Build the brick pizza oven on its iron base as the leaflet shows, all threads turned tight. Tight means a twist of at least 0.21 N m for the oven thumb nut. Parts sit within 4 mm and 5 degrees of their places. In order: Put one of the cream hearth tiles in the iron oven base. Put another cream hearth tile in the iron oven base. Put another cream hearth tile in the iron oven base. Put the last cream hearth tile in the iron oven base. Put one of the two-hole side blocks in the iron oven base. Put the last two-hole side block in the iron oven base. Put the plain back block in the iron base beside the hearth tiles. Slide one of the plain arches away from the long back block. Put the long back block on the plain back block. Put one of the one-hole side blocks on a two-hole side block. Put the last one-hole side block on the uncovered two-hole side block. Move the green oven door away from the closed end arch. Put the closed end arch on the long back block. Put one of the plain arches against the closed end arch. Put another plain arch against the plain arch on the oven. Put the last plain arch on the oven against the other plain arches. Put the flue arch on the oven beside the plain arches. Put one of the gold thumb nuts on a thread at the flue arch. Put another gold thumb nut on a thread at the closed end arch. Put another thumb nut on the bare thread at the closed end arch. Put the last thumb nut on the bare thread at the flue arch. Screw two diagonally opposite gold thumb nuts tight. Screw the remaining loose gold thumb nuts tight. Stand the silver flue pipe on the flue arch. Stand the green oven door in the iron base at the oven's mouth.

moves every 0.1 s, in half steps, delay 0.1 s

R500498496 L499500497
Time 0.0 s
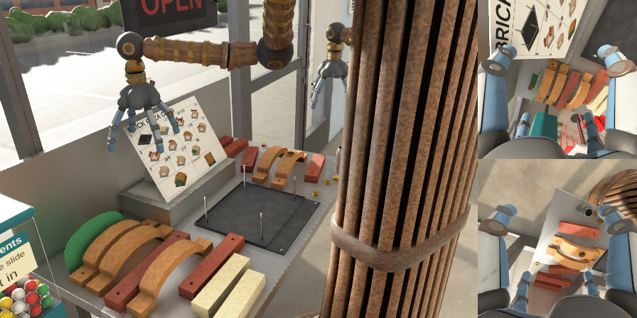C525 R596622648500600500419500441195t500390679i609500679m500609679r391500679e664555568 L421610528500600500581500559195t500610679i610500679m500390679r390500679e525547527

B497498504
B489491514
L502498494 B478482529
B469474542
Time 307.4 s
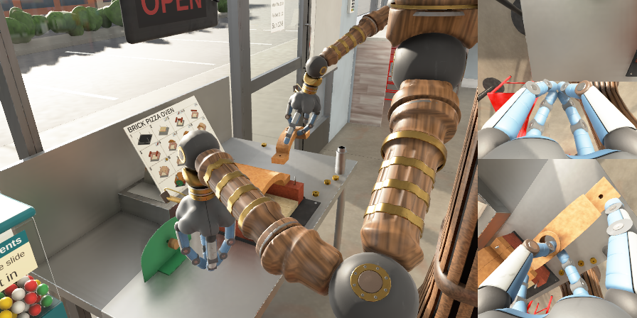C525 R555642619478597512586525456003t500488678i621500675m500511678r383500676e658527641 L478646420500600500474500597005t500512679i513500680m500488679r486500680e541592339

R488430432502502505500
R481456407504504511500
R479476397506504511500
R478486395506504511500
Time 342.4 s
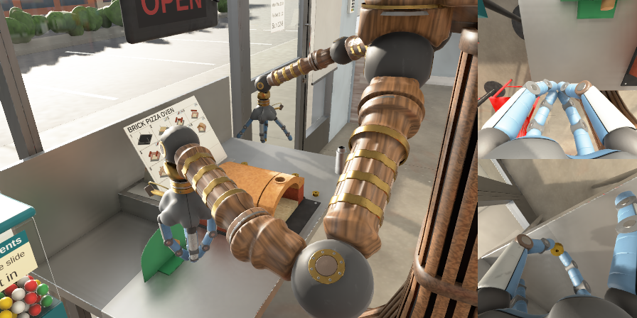C525 R525681690500600501478501403021t500479678i632500668m500520677r369500670e605568640 L467646428500600500475500597005t500512679i513500680m500488679r486500680e530592346

R503432423498514499500i492500505r506500503e539444521
R502438414498518499500i492500504r504500503e534444517
R502444409497520501500i492500504r503500502e527452514
R502450405497524501500i493500504r503500502e518460510
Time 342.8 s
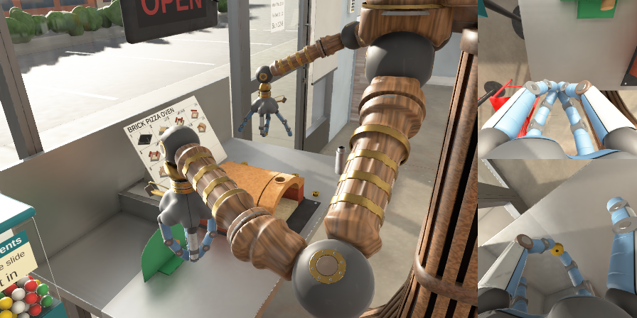C525 R525666671500600501465501406021t500479678i621500674m500520677r373500672e618551646 L467646428500600500475500597005t500512679i513500680m500488679r486500680e530593346

R502452403498526499500r498500499e513462506
R501456402496526498500e506466502
R498458403496526500500e499470502
R494462402497526501500e489474500
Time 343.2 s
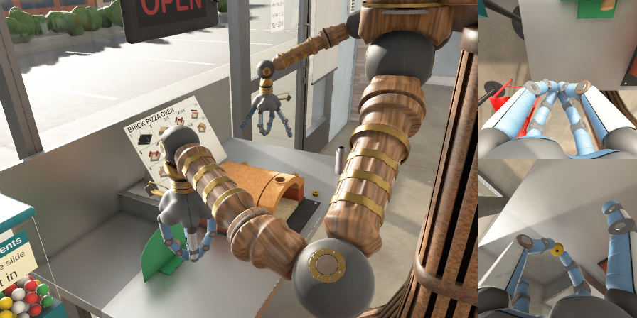C525 R525657652500600501449501414021t500479678i617500677m500520677r374500673e621544647 L467646428500600500475500597005t500512679i513500680m500488679r486500680e530592346

R489464399498528499500e481480498 Le495498502
R482466401498528499500e469484496
R477474401498526499500e462492492
R471476400498526499500e452496490
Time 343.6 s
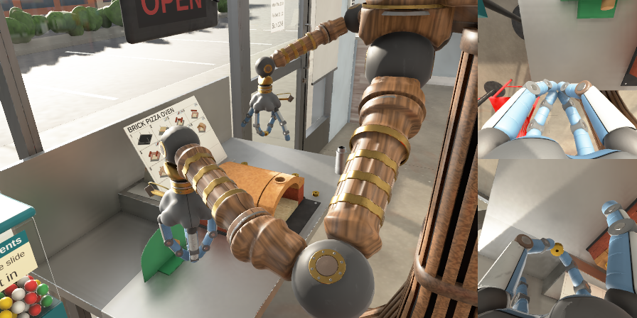C525 R522649628500600501430501429021t500479678i617500677m500520677r373500672e616538647 L467646428500600500475500597005t500512679i513500680m500488679r486500680e530592346

R466482403498526499500e442500488
R460488405498526499500e432500482
R455492407497526501500e428508480
R453494408499526502500e426514475
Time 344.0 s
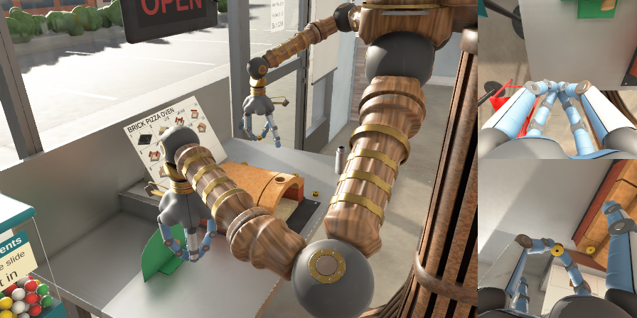C525 R512646606500600500417500445021t500479678i617500677m500520677r373500672e602537643 L467646428500600500475500597005t500512679i513500680m500488679r486500680e530592346

R449496411500526500500e421512471
R447498410498526499500e419514465
R446498412497526501500e421516462
R448498413499526502500
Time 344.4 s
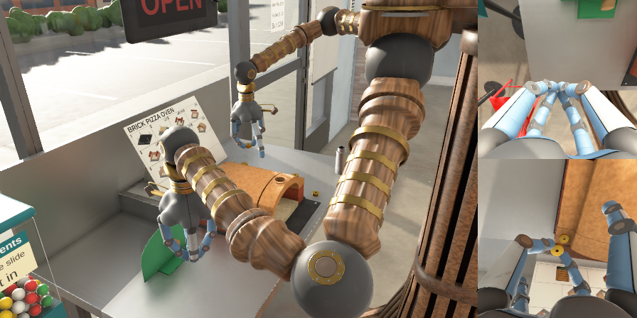C525 R502646589501600500408501461021t500479678i617500677m500520677r373500672e589539638 L467646428500600500475500597005t500512679i513500680m500488679r486500680e530592346

R450500413499526502500
R451498411499526502500e424514450
R448500413500526500500
R448500413500526500500
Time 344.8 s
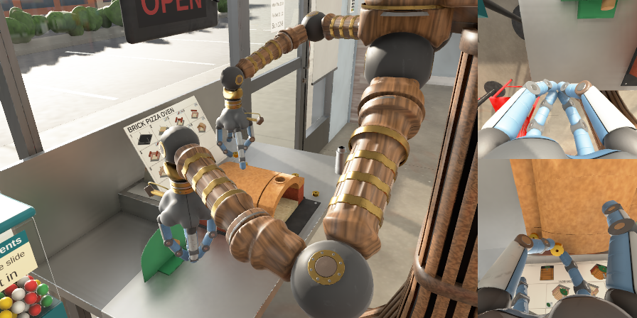C525 R490646569500600500402500480021t500479678i617500677m500520677r373500672e573542628 L467646428500600500475500597005t500512679i513500680m500488679r486500680e530592346

R448504413499524502500e429520437
R448504413499522502500e433512434
R450506413499520502500e431516427
R450512413501518503500e438522426
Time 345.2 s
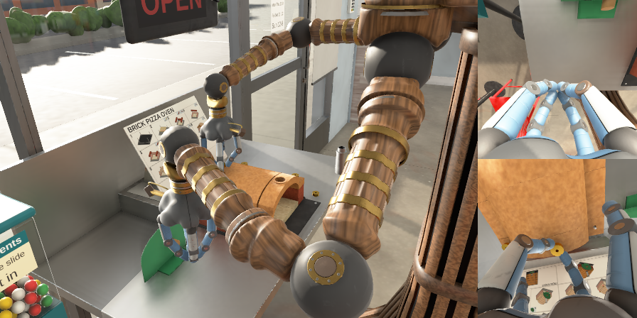C525 R478647549501600500400501499021t500479678i617500677m500520677r373500672e557545614 L467646428500600500475500597005t500512679i513500680m500488679r486500680e530592346

R451516416501514503500e444526424
R458520430499508502500e452524429
R469524445499504502500
R482526466
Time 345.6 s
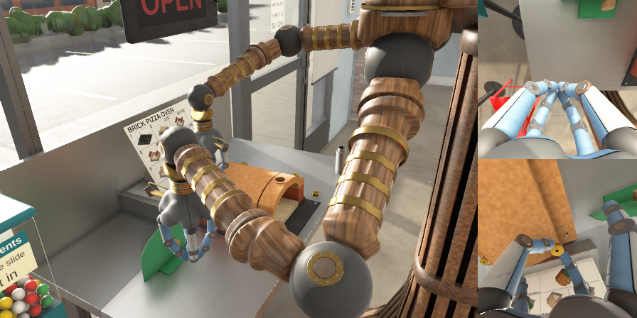C525 R466653530501600500400501509021t500479678i617500677m500520677r373500672e543551595 L467646428500600500475500597005t500512679i513500680m500488679r486500680e530592346

R492526483
R498516495
hold
R504498500499500502500
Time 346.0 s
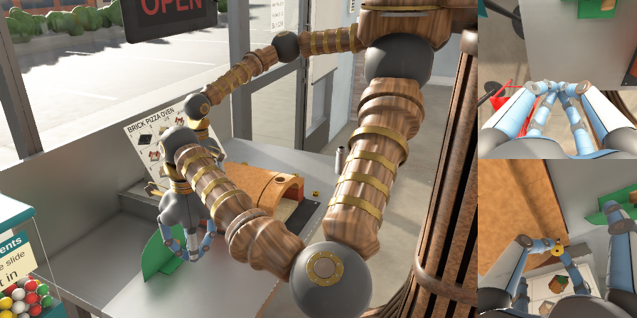C525 R465657528501600500400501509021t500479678i617500677m500520677r373500672e541554592 L467646428500600500475500597005t500512679i513500680m500488679r486500680e530592346

hold
hold
hold
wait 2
R503496503
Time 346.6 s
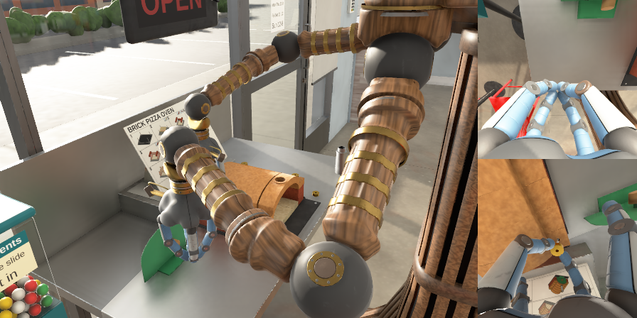C525 R465657528500600500400500509021t500479678i617500677m500520677r373500672e541554592 L467646428500600500475500597005t500512679i513500680m500488679r486500680e530592346

hold
R503498503
hold
R502498501
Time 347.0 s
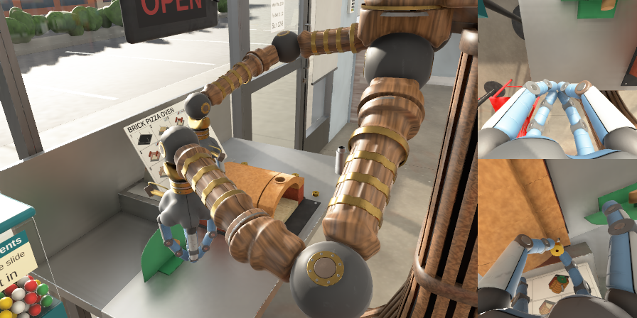C525 R465657528500600500400500509021t500479678i617500677m500520677r373500672e542554592 L467646428500600500475500597005t500512679i513500680m500488679r486500680e530592346

hold
R503504499
R502512501
R502514501
R502514501
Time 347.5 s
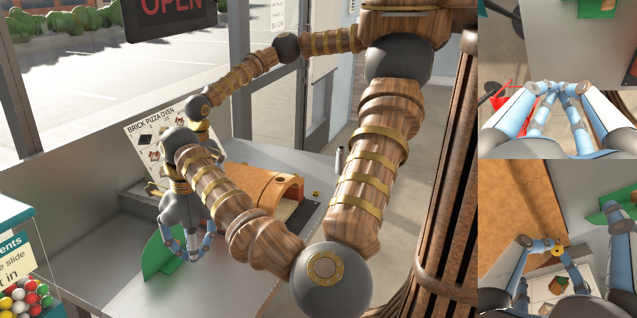C525 R464659528500600500400500509021t500479678i617500677m500520677r373500672e542556592 L467646428500600500475500597005t500512679i513500680m500488679r486500680e530592346

R502514501
R502512501
R502512501
R502514501e496506489
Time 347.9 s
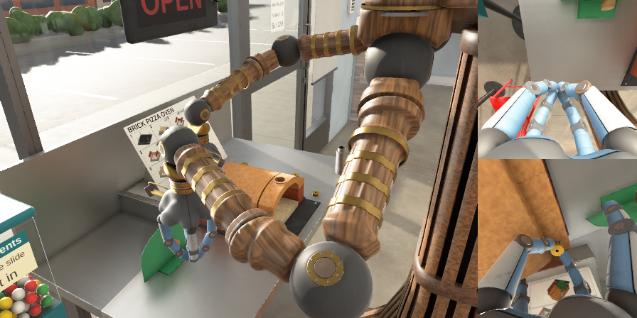C525 R464662528500600500400500509021t500479678i617500677m500520677r373500672e541558591 L467646428500600500475500597005t500512679i513500680m500488679r486500680e530592346

R503516499
R503514499
hold
hold
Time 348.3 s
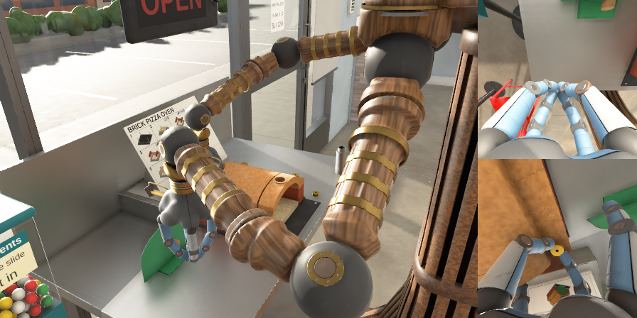C525 R464665528500600500400500509021t500479678i617500677m500519677r373500672e541559590 L467646428500600500475500597005t500512679i513500680m500488679r486500680e530592346

hold
R502500501t500506497i499500500m501492496r499500499
Rt500502499m500497499
R502498501t500499500i501500500m500501500r499500500
Rt500499500i501500500m500501500
Rt500498500m500502500
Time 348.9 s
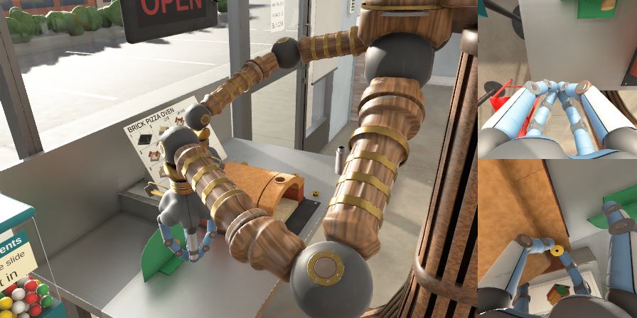C525 R464665528500600500400500509023t500477678i617500677m500520678r375500673e541559590 L467646428500600500475500597005t500512679i513500680m500488679r486500680e530592346

R504498502t500498500m500503500
Rt500498500r501500501
Ri505500497m500503500r497500499
Rt500499500i517500491m500503501r489500492
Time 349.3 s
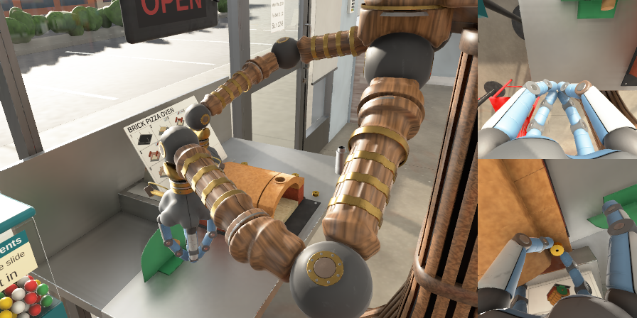C525 R464665528500600500400500509028t500475678i617500677m500523678r373500672e541559590 L467646428500600500475500597005t500512679i513500680m500488679r486500680e530592346

Rt500499500i519500489m500503501r491500494
R503496499t500498501i516500489m500503501r486500489
R504478502i511500491r490500492
R509458504t500498500i512500490m500503500r493500494
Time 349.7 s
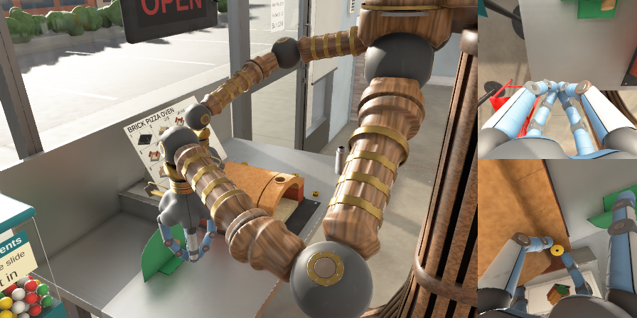C525 R464665528500600500400500509033t500473679i634500667m500526679r361500664e541558591 L467646428500600500475500597005t500512679i513500680m500488679r486500680e530592346

R521442507t500498500m500502500r495500496e505464519
R536432513i508500493e514456534
R556432522500494500500r498500498e523458547
R574440530501486498500i502500498r499500499e538462560
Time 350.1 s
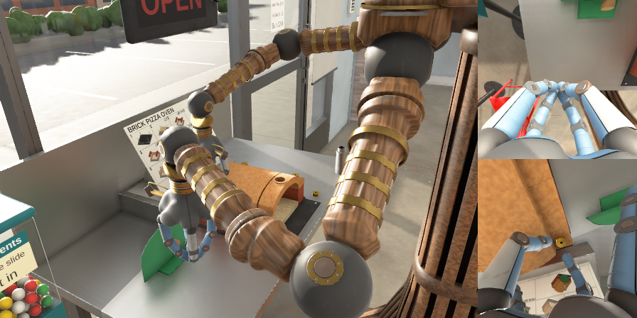C525 R468653530500600500400500509037t500471679i644500659m500528679r355500659e543551596 L467646428500600500475500597005t500512679i513500680m500488679r486500680e530592346

R585454534501478498500r498500498e543464562
R593468538499472497500r497500497e549474563
R597480537499468497500i502500498e556482563
R597488537501466498500i503500497e555478559
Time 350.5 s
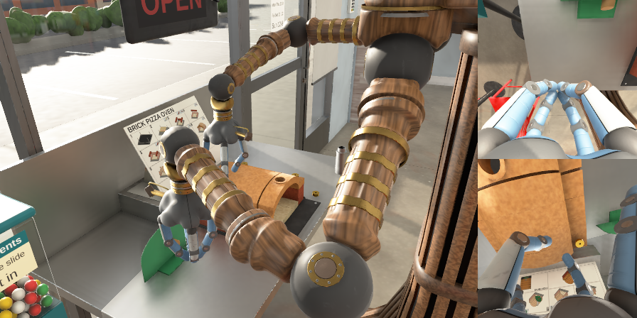C525 R486643537499600500400499493038t500471679i644500660m500528679r356500660e554543611 L467646428500600500475500597005t500512679i513500680m500488679r486500680e530592346

R599498538501466498500r496500496e554482552
R599498538499466497500
R599502538499466497500
R599508538501466498500e560490543
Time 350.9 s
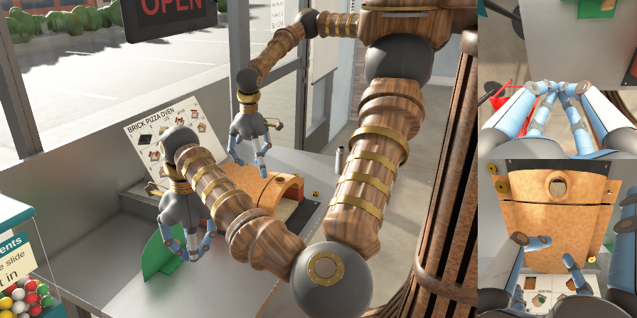C525 R507642545499600500405499467038t500471679i644500660m500528679r357500660e568539624 L467646428500600500475500597005t500512679i513500680m500488679r486500680e530592346

R597510537501466498500e561484541
R597514537501468498500e562488538
R595516537501468498500e565492537
R597520537501466498500e566496533
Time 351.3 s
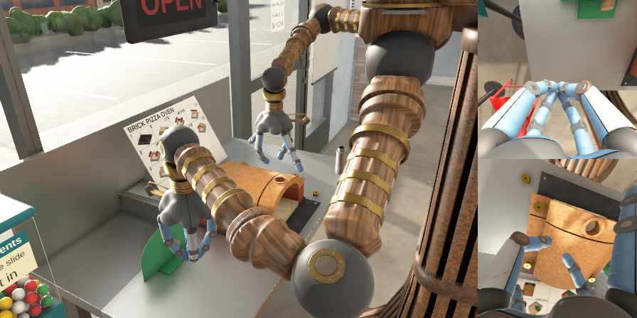C525 R531645554499600500419499441038t500471679i644500660m500528679r357500660e586535636 L467646428500600500475500597005t500512679i513500680m500488679r486500680e530593346

R595526538499466497500e567492531
R592534535499468497500e562494527
R588540533500470500500
R584548532500472500500
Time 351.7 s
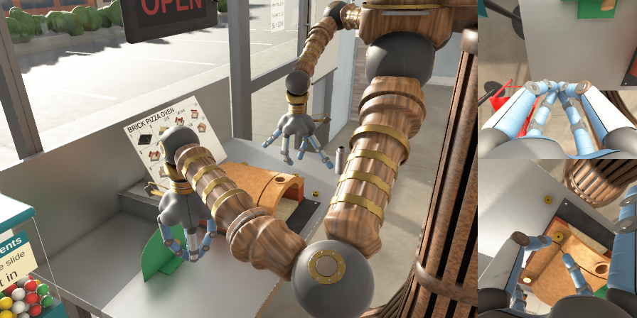C525 R549650561500600500434500424038t500471679i644500660m500528679r357500660e598534641 L467646428500600500475500597005t500512679i513500680m500488679r486500680e530592346

R577562529501478498500
R565572526501484498500
R547580518
R532584512e514558502
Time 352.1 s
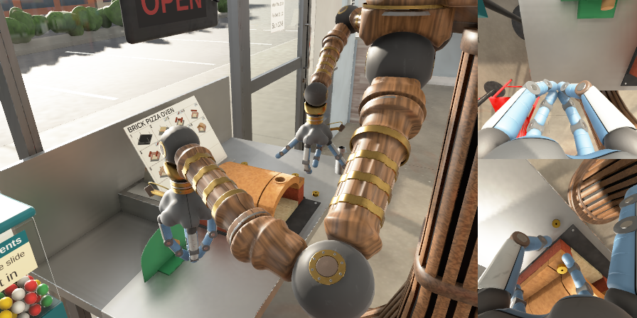C525 R566666568500600500450500414038t500471679i644500660m500528679r357500660e612544646 L467646428500600500475500597005t500512679i513500680m500488679r486500680e530592346

R519570506
R508548501
R503524499
R502506501
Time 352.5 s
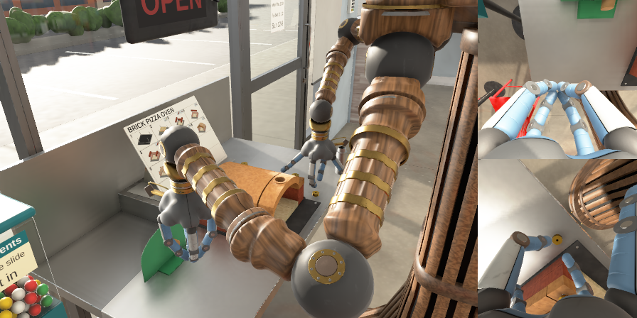C525 R569680569500600500449500414038t500471679i644500660m500528679r357500660e612553645 L467646428500600500475500597005t500512679i513500680m500488679r486500680e530592346

hold
hold
R500516500
R499534502
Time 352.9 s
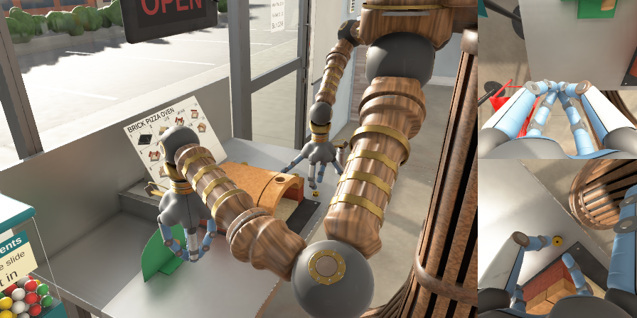C525 R569681569500600500449500414038t500471679i644500660m500528679r357500660e612552645 L467646428500600500475500597005t500512679i513500680m500488679r486500680e530592346

R499536502
R501532503
R503528499
R503522499
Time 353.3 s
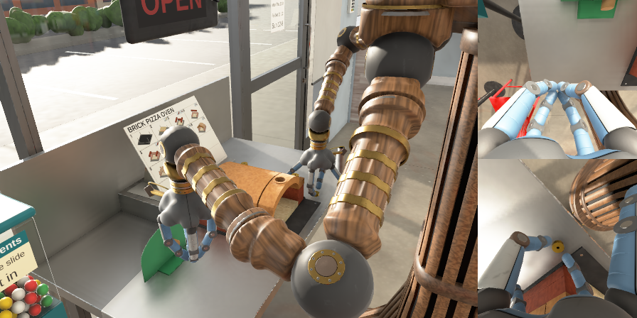C525 R569689570501600500449500414038t500471679i644500660m500528679r357500660e612558644 L467646428500600500475500597005t500512679i513500680m500488679r486500680e530592346

R503512499
hold
hold
Rt500503500i502500498m500498500r497500497
Rt500505500m500492500
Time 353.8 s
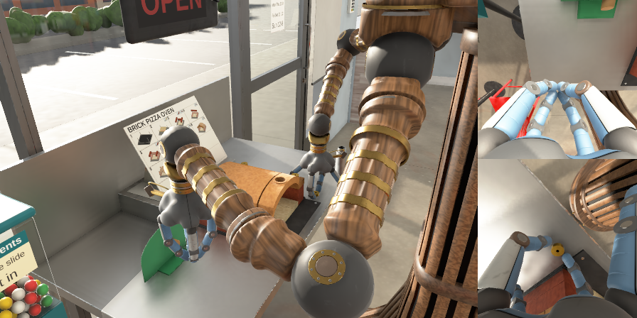C525 R569691569500600500449500414037t500472679i643500660m500528679r357500660e612561643 L467646428500600500475500597005t500512679i513500680m500488679r486500680e530592346

Rt500505500m500494500
Rt500505500i503500497m500495500r497500497
Rt500505500m500495500
R504500502500498500500t500502499m500497499
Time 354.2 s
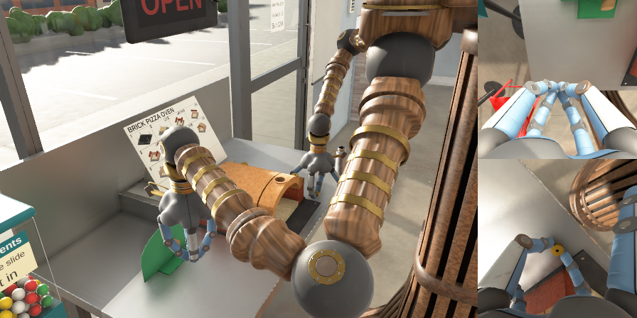C525 R569691570500600500449500414025t500478679i642500661m500522679r358500661e612561643 L467646428500600500475500597005t500512679i513500680m500488679r486500680e530592346

Rt500504497i502500498m500492496r498500498
R502500501t500508495i498500502m500487492r502500502
R502496501t500510495i494500505m500486492r506500505
R502478501i493500506r508500506
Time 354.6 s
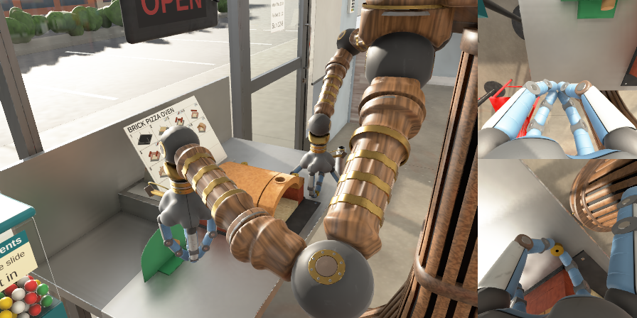C525 R569691570500600500450500413021t500479678i639500664m499520678r361500664e612561643 L467646428500600500475500597005t500512679i513500680m500488679r486500680e530592346

R503460499i492500506m501488494r508500506
R503440499i494500504r506500504e495450507
R500424500i495500503r505500503
R500410500i496500503r504500503
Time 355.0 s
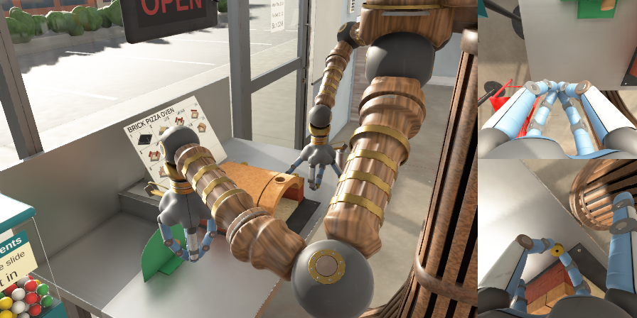C525 R569680570500600500450500413021t500479678i631500670m499520678r369500670e612554645 L467646428500600500475500597005t500512679i513500680m500488679r486500680e530592346

R503402499i494500503r506500503
R501400498500492500500
R495404491500482500500i500501500r500500499e485402496
R480418472500474500500
